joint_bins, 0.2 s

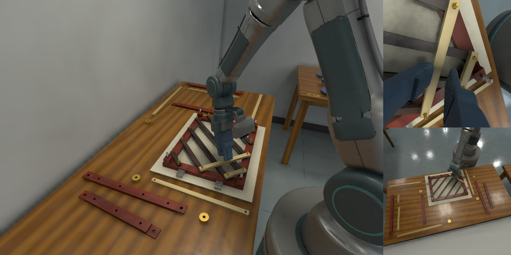R joints 62 30 119 3 51 -85, 217 -331 77, -13 32 -94, -33 88 35, 22. Torso joints 202. Base. Camera 366 227 576, -3 -83 -56, -100 3 2

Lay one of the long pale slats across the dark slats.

121 121 135 141 124 149 62 128 128 128 128
